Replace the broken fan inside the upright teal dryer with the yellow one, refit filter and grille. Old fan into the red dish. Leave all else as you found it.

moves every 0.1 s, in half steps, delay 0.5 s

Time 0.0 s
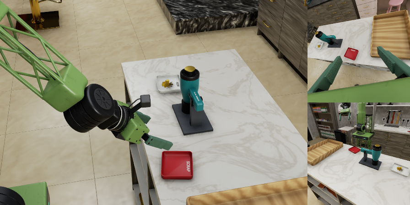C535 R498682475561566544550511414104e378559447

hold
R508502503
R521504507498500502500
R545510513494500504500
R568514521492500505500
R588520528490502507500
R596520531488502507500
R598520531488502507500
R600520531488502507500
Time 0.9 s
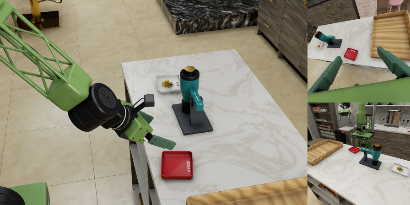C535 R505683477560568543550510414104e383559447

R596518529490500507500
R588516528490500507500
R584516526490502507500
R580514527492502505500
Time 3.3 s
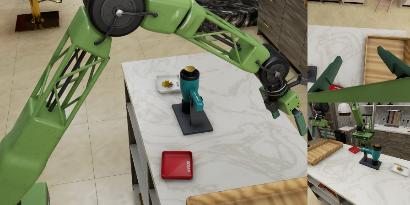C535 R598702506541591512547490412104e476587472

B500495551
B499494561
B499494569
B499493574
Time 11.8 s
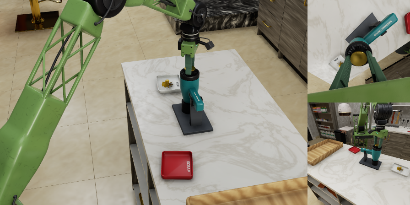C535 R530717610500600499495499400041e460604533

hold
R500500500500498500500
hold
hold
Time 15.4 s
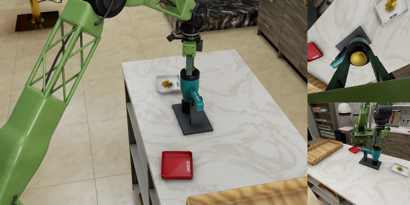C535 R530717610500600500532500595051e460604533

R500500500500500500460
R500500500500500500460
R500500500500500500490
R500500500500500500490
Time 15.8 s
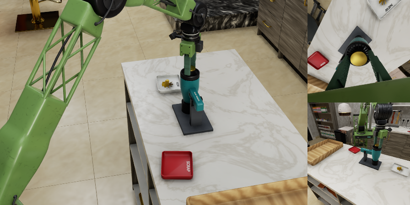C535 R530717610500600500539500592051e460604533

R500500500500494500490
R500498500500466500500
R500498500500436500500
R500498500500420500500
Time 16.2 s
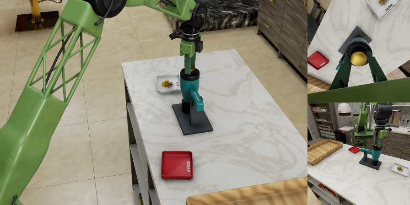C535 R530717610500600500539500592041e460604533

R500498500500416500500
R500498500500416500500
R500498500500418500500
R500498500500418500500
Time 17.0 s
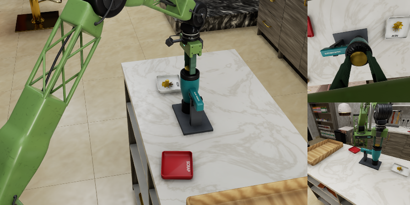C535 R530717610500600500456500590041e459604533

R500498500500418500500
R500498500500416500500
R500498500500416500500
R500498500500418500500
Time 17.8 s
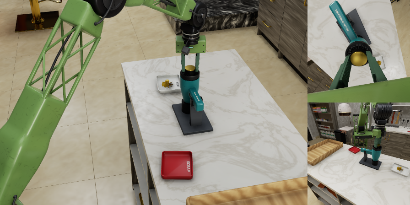C535 R530717610500600500402500481041e460604532

R500498500498418500500
R500498500500418500500
R500498500500416500500
R500498500498416500500
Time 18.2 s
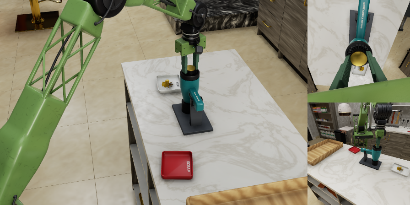C535 R530717610500600500425501434041e459603532

R500498500500418500500
R500498500500418500500
R500498500500418500500
R498498500500422500500
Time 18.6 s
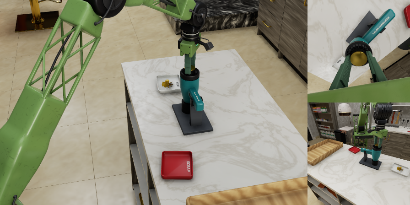C535 R530717610500600500477500403041e460604532

R500494500500450500500
R500490500
hold
hold
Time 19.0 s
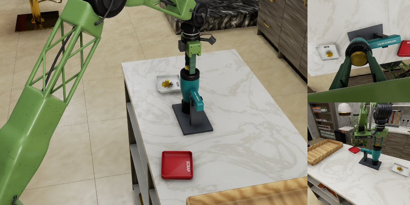C535 R530716610500600500537500407041e460604532

hold
R500486500
R500470502
R503456512
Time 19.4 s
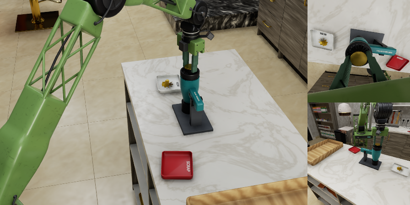C535 R530715610500600500556500417041e459603532

R510452527
R520468555
R525494578500502500500
R531520594
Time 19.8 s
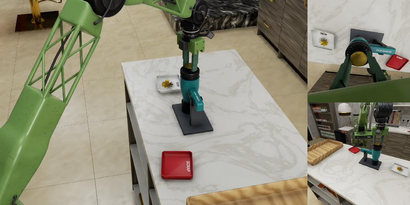C535 R530711610500600500556500417041e459602532

R531532596500502500500
R530550590500504500500
R527568578
R520586561
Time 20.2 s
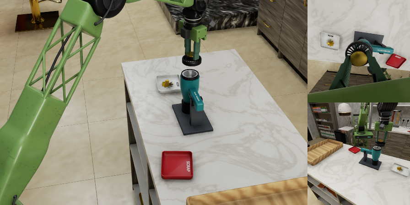C535 R533705620500600500555500417041e461608537

R513594545502500498500
R510602531
R508604522
R507606514500502500500
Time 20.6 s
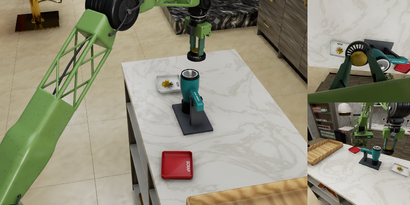C535 R540715639499600499554500416041e468626552

R505604510
R502596506
R500582502
R500556500
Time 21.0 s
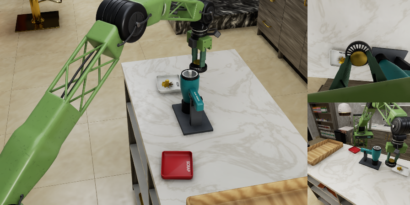C535 R542739647500600500553500416041e473639561

R500534500
R500516500
R500508500500500500513
R500504500
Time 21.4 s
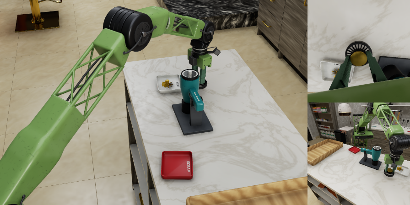C535 R543757648500600499553499415041e476649565

hold
hold
hold
hold
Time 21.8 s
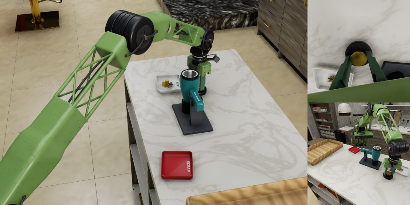C535 R543762648500600500553500415043e477651566

R500486500
R500468500
R500440498
R500418496502500500468
R497400492502500498500
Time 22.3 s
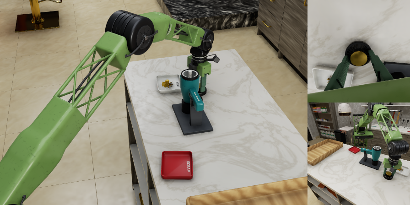C535 R543762648500600500553500415054e477651566

R495394484502500496500
R492396476503502492500
R492398464505502490500
R487408451507502485500
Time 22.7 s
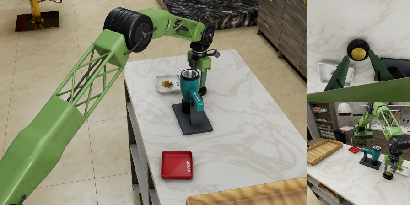C535 R543751648500600500553500415054e475645564

R484418439509502483500
R479428427513504479500
R479440423512504477500
R476448417512504477500
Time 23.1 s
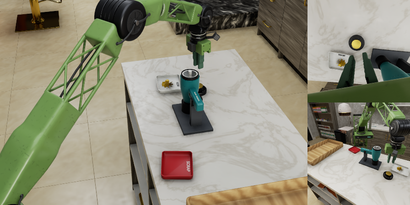C535 R541726642507600504552499415022e469630555

R476456417512504477500
R479476427513504479500
R484502445509502483500
R492524468505502492500
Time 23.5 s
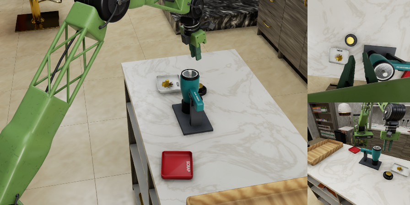C535 R537713628520597511550499413022e457607539

R497526484
R500518496
hold
hold
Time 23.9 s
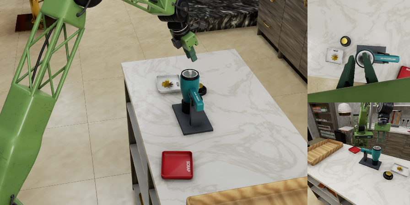C535 R533708613535592519548500412022e447592525

R500500500
R500502500
R500514500
R500526500
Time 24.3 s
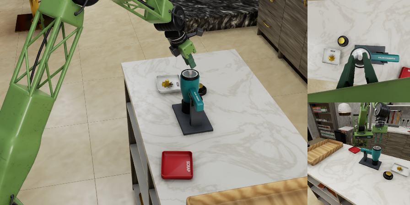C535 R532712611536591520547500412022e447592524

R502534500
R500530500
R500522500
R500512500
R500504500500500498500
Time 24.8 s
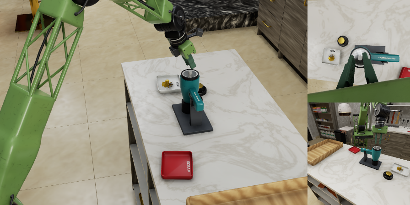C535 R532714611536591519547500412022e448593525

R500502500
hold
R500500500500500500487
hold
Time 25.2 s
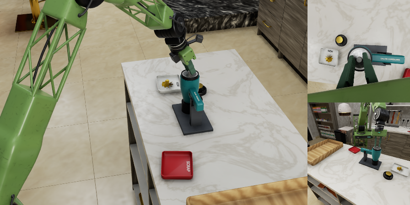C535 R533719611536591519547500412022e449594527

hold
hold
hold
R500500500500500500495
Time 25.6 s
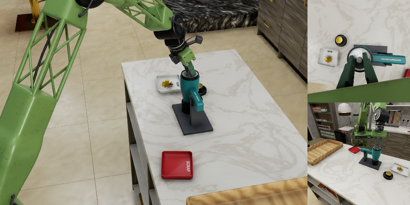C535 R533720611537591519547500412022e449594527

hold
R500498500500500500504
R500492500
R500478500
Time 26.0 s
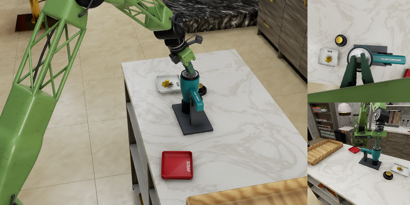C535 R532720611537591519547500412013e449594527

R494462498
R474458498500496500500
R450462495500494500500
R421484495500492500500
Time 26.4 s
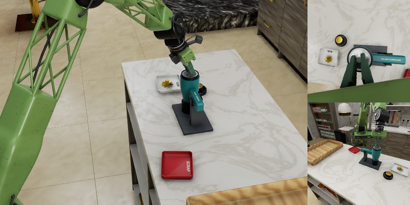C535 R533719611537591519547500412012e449594527

R403510495500490502500
R399536493498490502500
R405552493498490500500
R421572495500492500500
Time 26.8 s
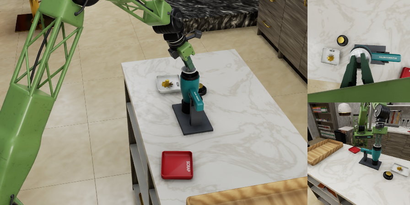C535 R527711611537591520549500413012e443590523

R441590494500494502500
R462604497
R472606498500498500500
R482596499
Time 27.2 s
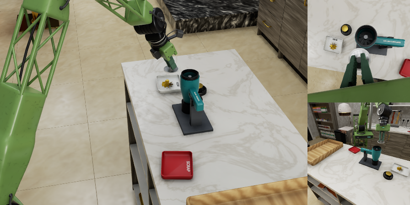C535 R509716609535591522554499416012e434585522

R490584499
R494574498
R494568500
R496562500500498500500
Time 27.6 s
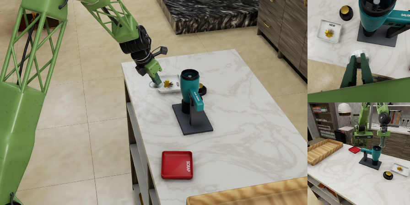C535 R498735609534591524558500418012e436591531

R498556500
R500546500
R500534500
R500520500
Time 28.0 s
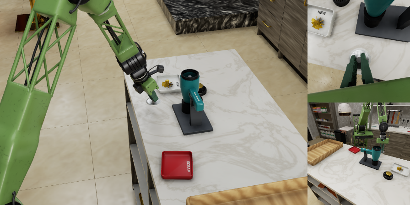C535 R495754608534591524558500419012e441599541

R502512500500500500510
hold
hold
hold
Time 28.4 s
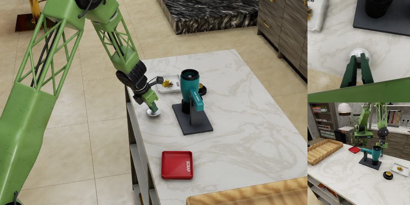C535 R495764608534591524559499419012e444605546

hold
hold
R500486500
R500472500
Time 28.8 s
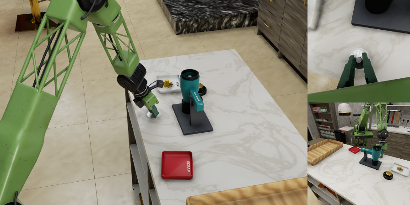C535 R495766608534591524559499419022e445606547

R500456500
R500450500
R500444500
R502442500500500502500
R506442500
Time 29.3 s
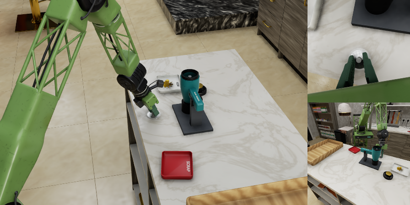C535 R495764608534591524559499419022e444604545

R506440500498502502500
R506438502498502502500
R512430501498502504500
R520420501496502506500
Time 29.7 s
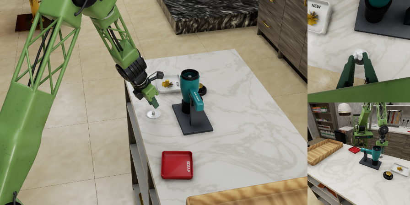C535 R495753608534591524559500419022e440598539

R532414500495502510500
R542414501493504513500
R560422504489506519500
R573436505486508523500
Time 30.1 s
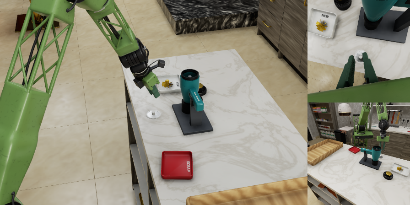C535 R497740609532592523558500418022e436591531

R586454504484510525500
R590460502484510527500
R582480502484508523500
R566508503487506519500
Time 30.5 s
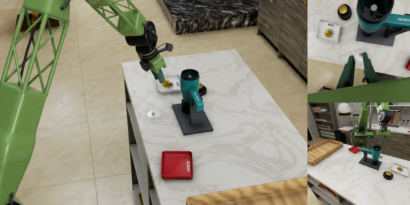C535 R506719609524596517555501417022e438588524

R542526503491506513500
R522532500
R506526500
hold
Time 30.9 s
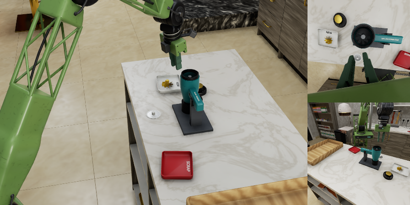C535 R522711609508600506550501413022e452597528

hold
hold
R500502500
R500512500
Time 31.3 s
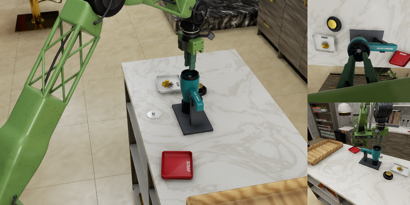C535 R530716610500600500547500412022e460604532

R500522500
R500536500
R500544500
R502538500
R500522500
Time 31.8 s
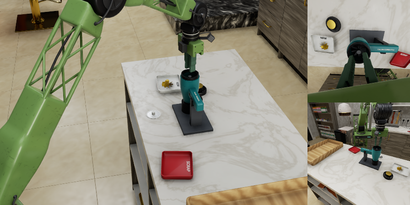C535 R530717610500600500547500412022e460604533

R500510498
R500506500
R500504500
R500500500500500500485
